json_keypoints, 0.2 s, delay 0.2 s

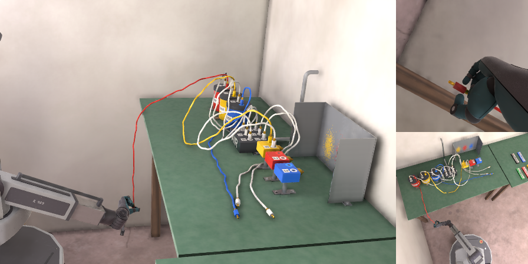R 497 519 288, 57 80 -20, -82 58 0, 8, tips 17 28 104, 18 67 105, 7 36 87, -9 32 78, -19 33 70. Base. Camera 994 -1402 1518, -9 92 -38, 99 12 5
{"arm": {"points": [428.7, 423.0, 312.0, 508.3, 510.6, 287.9, 485.1, 527.1, 287.9], "thumb": [17.4, 28.2, 104.1], "index": [17.9, 66.9, 105.2], "middle": [6.6, 36.3, 86.9], "ring": [-8.7, 31.8, 78.0], "little": [-18.7, 32.8, 70.4]}, "base": [0.0, 0.0, 0.000]}

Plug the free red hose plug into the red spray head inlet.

{"arm": {"points": [428.8, 422.8, 312.3, 505.5, 512.5, 288.1, 488.2, 524.8, 288.1], "thumb": [17.4, 32.7, 104.1], "index": [17.9, 61.9, 104.2], "middle": [6.1, 36.3, 86.5], "ring": [-9.0, 30.7, 77.6], "little": [-18.2, 32.9, 71.5]}, "base": [-0.1, 0.0, 0.000]}
